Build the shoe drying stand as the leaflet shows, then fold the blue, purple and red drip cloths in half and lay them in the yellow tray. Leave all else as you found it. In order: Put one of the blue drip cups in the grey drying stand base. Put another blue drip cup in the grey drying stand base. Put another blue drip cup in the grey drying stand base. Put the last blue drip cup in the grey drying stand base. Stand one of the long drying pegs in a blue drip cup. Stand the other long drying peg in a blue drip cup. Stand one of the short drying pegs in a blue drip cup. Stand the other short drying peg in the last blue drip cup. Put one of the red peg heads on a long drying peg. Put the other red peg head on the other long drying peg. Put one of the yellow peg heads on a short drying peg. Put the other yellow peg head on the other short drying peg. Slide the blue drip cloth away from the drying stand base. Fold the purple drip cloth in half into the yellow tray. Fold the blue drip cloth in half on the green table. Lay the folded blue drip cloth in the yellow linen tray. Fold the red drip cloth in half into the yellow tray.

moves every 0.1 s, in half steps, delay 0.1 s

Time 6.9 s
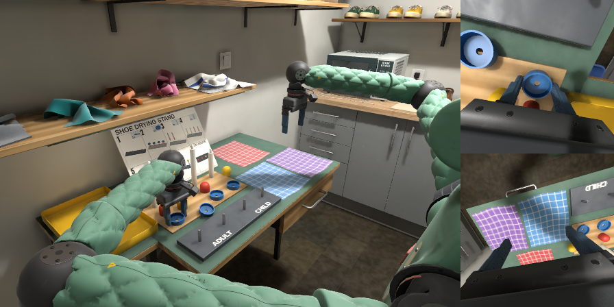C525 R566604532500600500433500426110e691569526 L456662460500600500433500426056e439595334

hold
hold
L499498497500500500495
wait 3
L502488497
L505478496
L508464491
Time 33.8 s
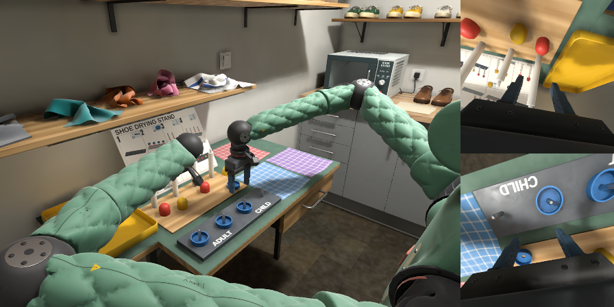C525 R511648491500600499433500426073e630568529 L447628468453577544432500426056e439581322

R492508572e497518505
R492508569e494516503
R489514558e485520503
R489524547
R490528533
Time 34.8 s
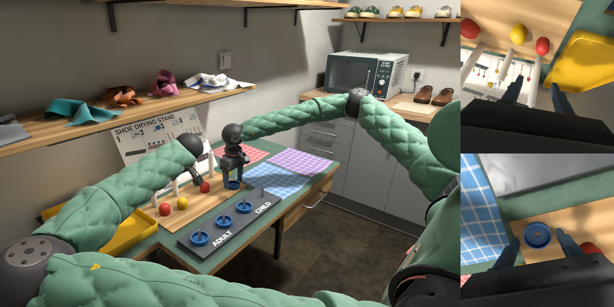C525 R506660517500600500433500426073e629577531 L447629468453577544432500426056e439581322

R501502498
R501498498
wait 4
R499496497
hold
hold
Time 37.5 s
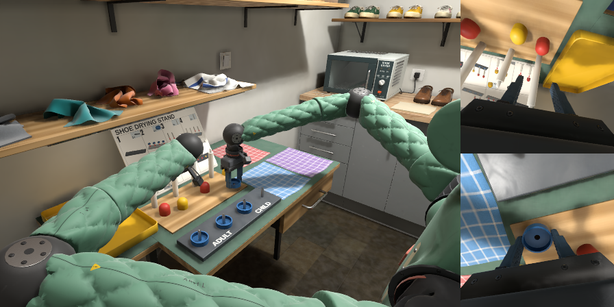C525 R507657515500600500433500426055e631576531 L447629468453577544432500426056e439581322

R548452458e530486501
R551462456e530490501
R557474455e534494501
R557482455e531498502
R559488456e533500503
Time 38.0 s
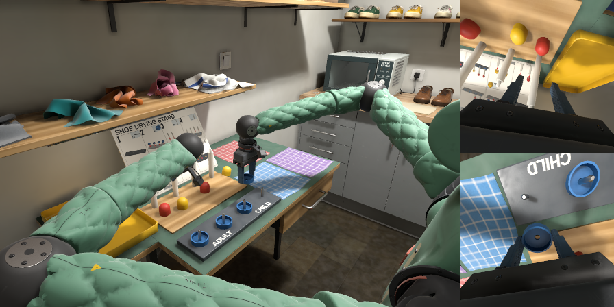C525 R520647504500600500433500426055e642570531 L447629468453577544432500426056e439581322

R548498461e526504504
R540504468e517508503
R527504474e505510503
R517500482e501506503
R511498490e495504501
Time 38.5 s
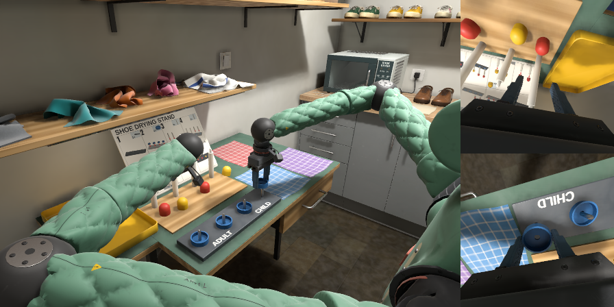C525 R532647495500600500433500426055e651570531 L447629468453577544432500426056e439581322

hold
hold
R499498497
hold
hold
R501500498
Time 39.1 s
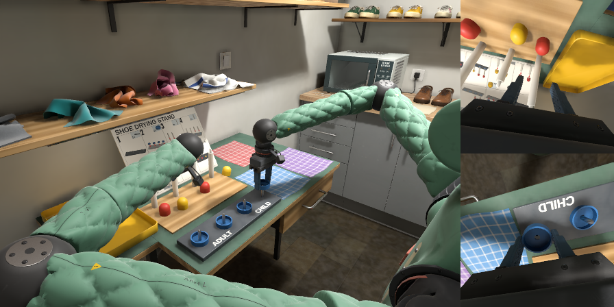C525 R533647494500600500433500426055e652570531 L447629468453577544432500426056e439581322

R501506498
R501514498
R501520498
R501524498
R501528498
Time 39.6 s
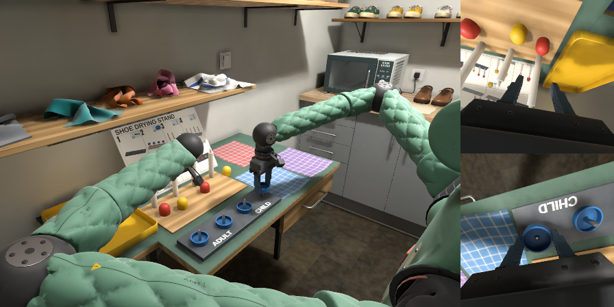C525 R533651494500600500433500426055e651571532 L447629468453577544432500426056e439581322

R502530497
R502526497e485512503
R501516498
R501510498
R499506497
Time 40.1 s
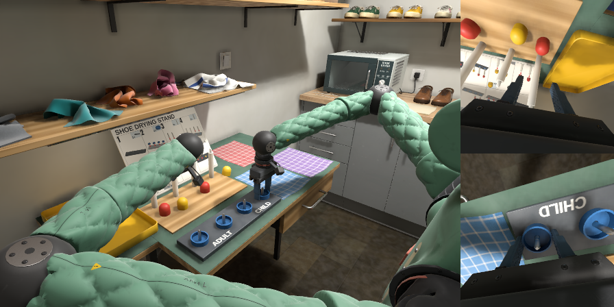C525 R534658494500600500433500426055e650574533 L447629468453577544432500426056e439581322

R499504497
hold
hold
R501500498500500500517
hold
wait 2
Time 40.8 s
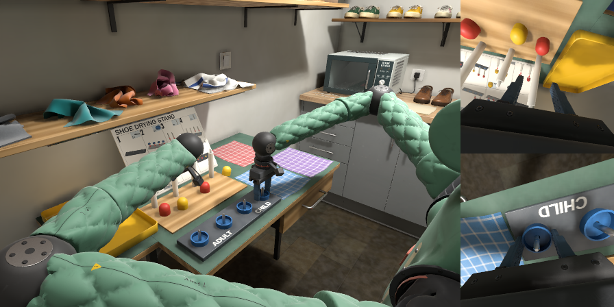C525 R533659494500600500433500426059e650575533 L447629468453577544432500426056e439581322

R501498498
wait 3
R501492498
R501484498
R501470498
R500458500
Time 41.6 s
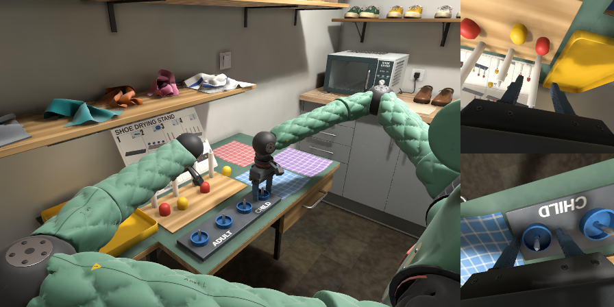C525 R533658494500600500433500426072e650574533 L447629468453577544432500426056e439581322

R498450499e496482495
R493448500502500504497e492480493
R475454504508500510500e484484495
R456460507516500516500e473486495
R448466506518500520500e469482493
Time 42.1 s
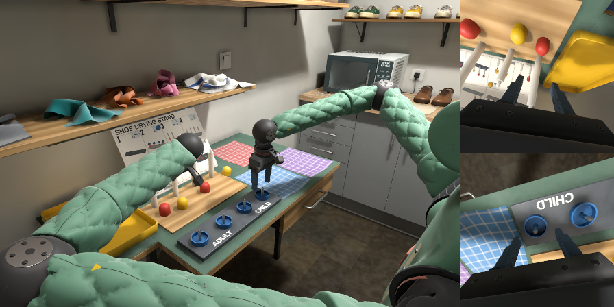C525 R532647494498600502433500426070e651569531 L447628468453577544432500426056e439581322

R445466507519500523496
R445462507521500524500
R446464510520500521500
R440472511518500520500
R430478512517500519495
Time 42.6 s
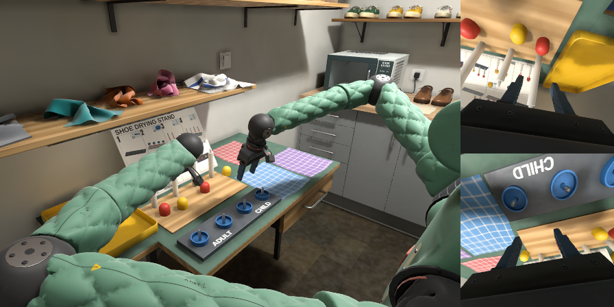C525 R516637497477595520433500426065e645564529 L447628468453577544432500426056e439581322

R427482513515500518500e442494492
R426484515516500516500
R424482515517500519500
R426484515517500519495
R432484513516500516500
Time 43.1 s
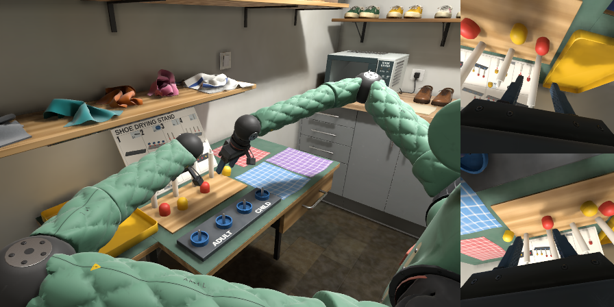C525 R495633502462586534433500426060e632561527 L447629468453577544432500426056e439581322

R440484511512500514500
R456488507509500512500e461502491
R474492505507500509500e471504494
R489494503
hold
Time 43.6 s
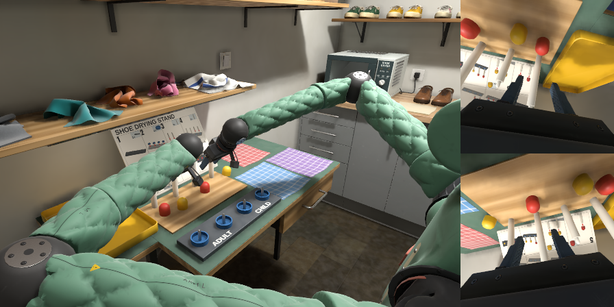C525 R481630504453577543433500426055e623561525 L447629468453577544432500426056e439581322

hold
hold
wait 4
L493500508500500500497
R503498499 L483504518
L469506528
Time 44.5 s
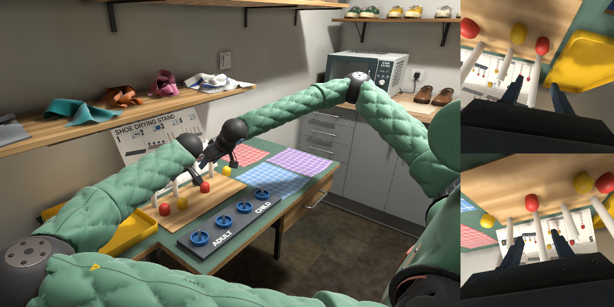C525 R480630505452577543433500426055e622561525 L446629469453577544432500426056e439581323

L464508534499500502495
R503496499 L463510536
L466508534502500501497
L471506525
L478506522
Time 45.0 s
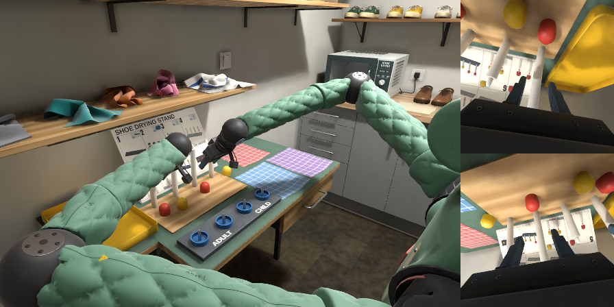C525 R480630505453577543433500426055e622561525 L436632478453577543432500426045e439584329

L479506520
L479504520
L482504515
L488502512500500500497
hold
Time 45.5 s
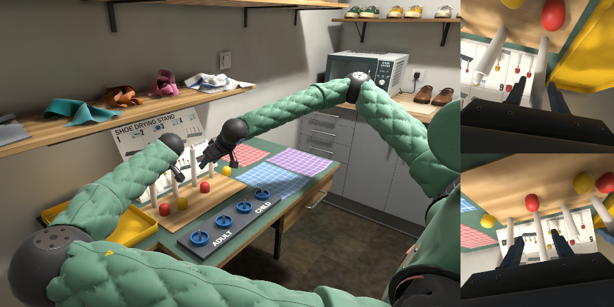C525 R481630505453577543433500426055e622561525 L430634483453576544432500426045e440586334

L500496500
hold
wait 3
L503498499500500500460
hold
hold
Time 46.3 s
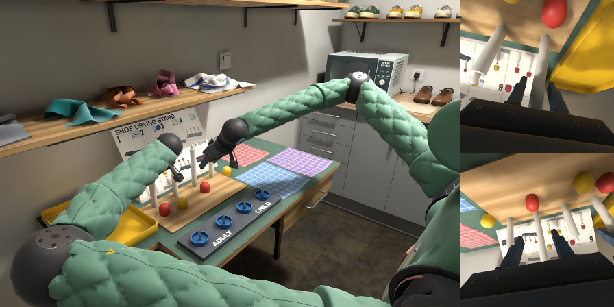C525 R481630505453577543433500426055e623561525 L429635484453577544432500426042e440586334

hold
hold
hold
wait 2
L501482498
L501468498
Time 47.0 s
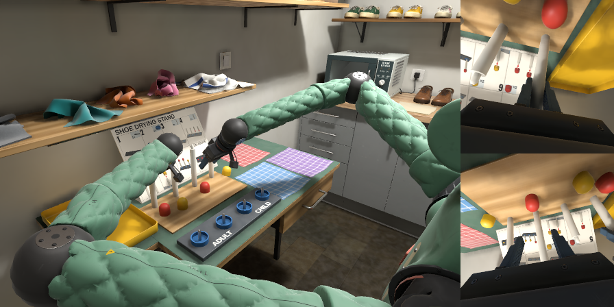C525 R481630505453577543433500426055e623561525 L429635484453577543432500426021e440586334

L503462499
L503462499
L503462499
L501464498
L501464498
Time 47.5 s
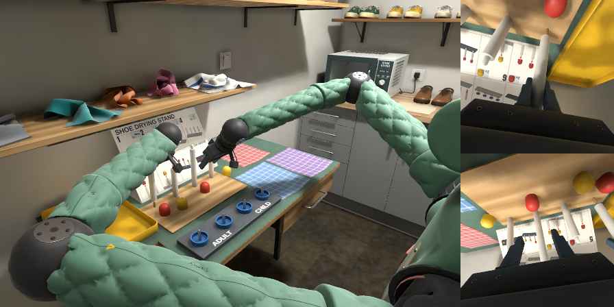C525 R481630505452577543433500426055e623561525 L429625484453577544432500426021e440582334

L503466499
L503476499
hold
hold
hold
hold
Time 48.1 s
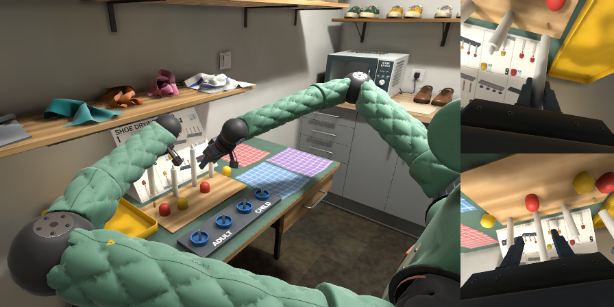C525 R481630505453577543433500426055e623561525 L429620484453577544432500426021e441580334

hold
L502496497
hold
L501496498
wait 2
L509496493e501500505
L516494484
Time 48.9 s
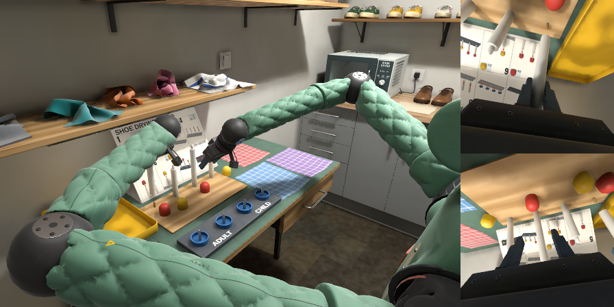C525 R481630505453577543433500426055e623561525 L429620484453577544432500426021e441580334

L529490471
L540488459
L548490450
L550494446
L549498448
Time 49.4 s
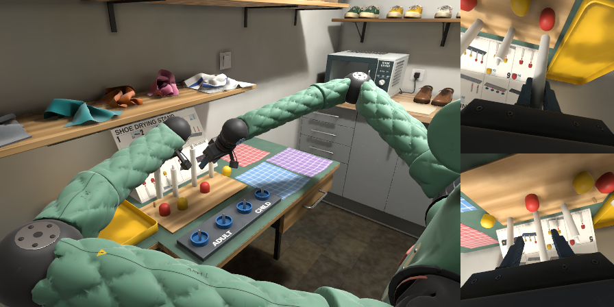C525 R481630505452577543433500426055e623561525 L439618474452576544432500426021e440578327

L552498447
L553498445
L553496445e498498471
L553496445e501496475
L553496445e499502474
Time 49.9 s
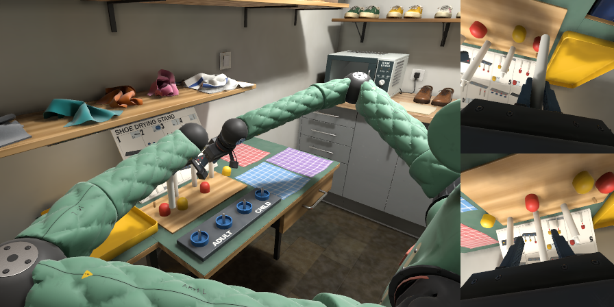C525 R481630505453577543433500426055e623561525 L451619461453576544432500426021e440577316

L552498447e500504477
L552496447e500500477
L552496447e500502477
L551496449e501502479
L545500455e500504484
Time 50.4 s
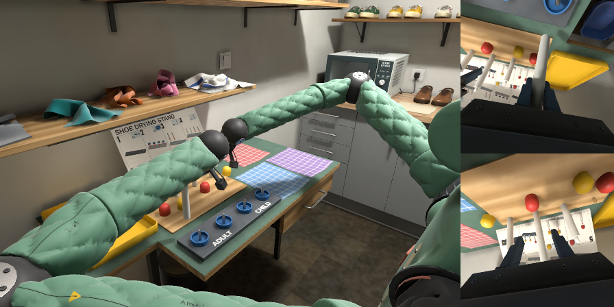C525 R480630505453577543433500426055e622561525 L466618444453576544432500426021e440575307

L537502464
L531504472
L526504476
L520504482
L512500488
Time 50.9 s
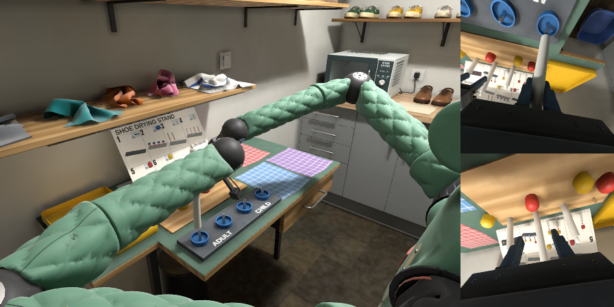C525 R480630505453577543433500426055e622561525 L475619436453576544432500426021e440575302

L508498495
hold
hold
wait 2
L503500499
L503504499
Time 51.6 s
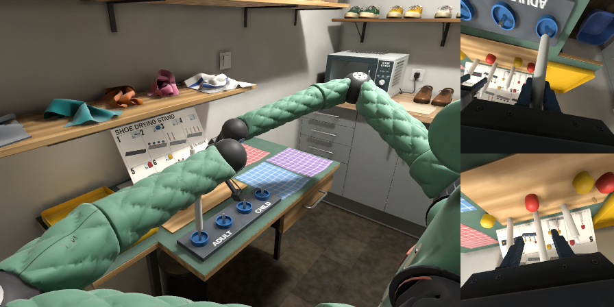C525 R480630505453577543433500426055e622561525 L476620434453577544432500426021e440576301

L502508501
L502510501
L502512501
L503516499
L503520499
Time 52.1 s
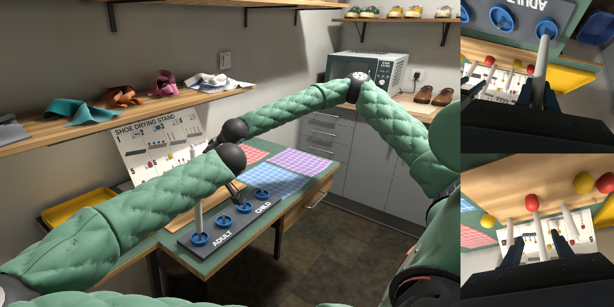C525 R480630505453577543433500426055e622561525 L476623435453577544432500426021e440577302

L503522499
L503520499
L503518499e498510508
L503514499
L503510499
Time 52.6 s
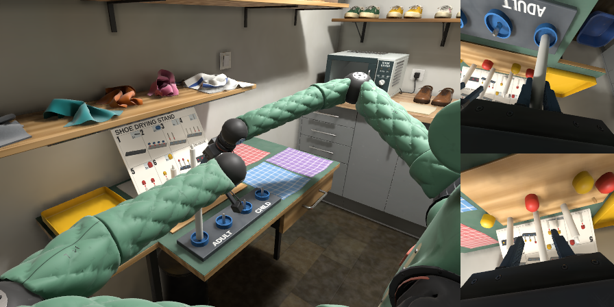C525 R480630505453577543433500426055e622561525 L476629435453577544432500426021e439580302

L503506499
L503502499
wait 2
L502502501
L502504501
L503506499
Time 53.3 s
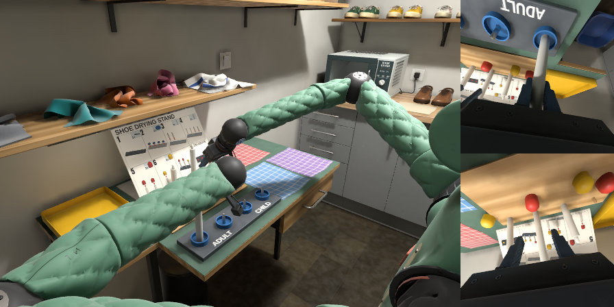C525 R481630505453577543433500426055e622561525 L476631435453577544432500426021e439581302

L503508499
L502510501
L502512501
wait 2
L502510501
L502508501
L502504501
L502502501
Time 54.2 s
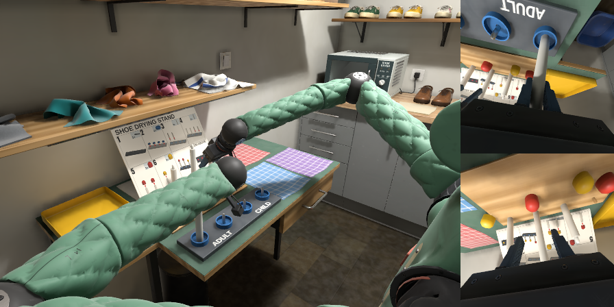C525 R481630505453577543433500426055e622561525 L476631435452576544432500426021e439581302

L503498499
L503496499
L503492499
L503490499
hold
